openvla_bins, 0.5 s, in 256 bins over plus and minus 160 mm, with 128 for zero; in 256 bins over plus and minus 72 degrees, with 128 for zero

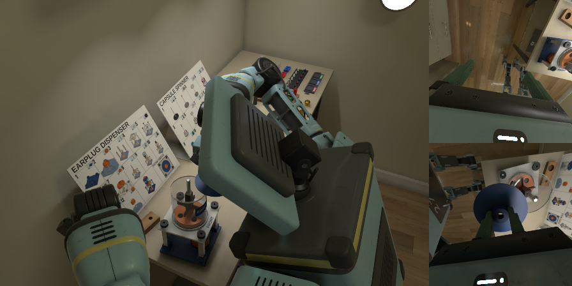R 2 96 1009, 0 77 64, -95 -20 25, 32. L -203 274 758, 0 77 64, 42 -57 70, 110. Base. Camera 1048, 1 -78 -63

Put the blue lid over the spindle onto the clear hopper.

113 125 131 128 129 127 53 128 128 128 128 128 128 255 128 128 128
